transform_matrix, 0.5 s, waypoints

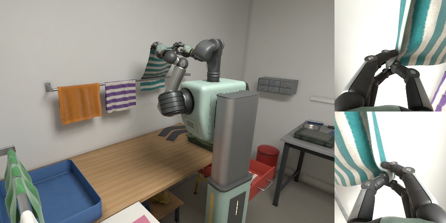R 640 -160 1559, 90 36 26, -24 -10 97, 0, tips 0 0 143, 23 -10 142, 0 13 150, -23 -12 139. L 606 34 1555, 97 -4 25, 25 -1 -97, 0, tips 0 0 142, 23 8 143, 0 -12 150, -23 11 140. Base. Camera -687 726 1550, 81 -50 -30, -52 -85 1
right matrix: -0.372 -0.238 0.897 0.640 0.928 -0.105 0.357 -0.160 0.009 0.966 0.260 1.559; gripper: 0.000; thumb: 0.000 0.000 0.143; index: 0.023 -0.010 0.142; middle: 0.000 0.013 0.150; ring: -0.023 -0.012 0.139
left matrix: -0.040 0.255 0.966 0.606 -0.999 -0.007 -0.039 0.034 -0.004 -0.967 0.255 1.555; gripper: 0.000; thumb: 0.000 0.000 0.142; index: 0.023 0.008 0.143; middle: 0.000 -0.012 0.150; ring: -0.023 0.011 0.140
base: 0.000 0.000 0.000

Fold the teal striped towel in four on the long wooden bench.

right matrix: -0.370 -0.238 0.898 0.640 0.929 -0.103 0.355 -0.161 0.008 0.966 0.260 1.612; thumb: 0.000 0.022 0.127; index: 0.023 -0.014 0.139; middle: 0.000 -0.014 0.138
left matrix: -0.037 0.255 0.966 0.606 -0.999 -0.006 -0.037 0.036 -0.004 -0.967 0.255 1.609; gripper: 0.001; thumb: 0.000 -0.022 0.127; index: 0.023 0.015 0.138; middle: 0.000 0.013 0.138
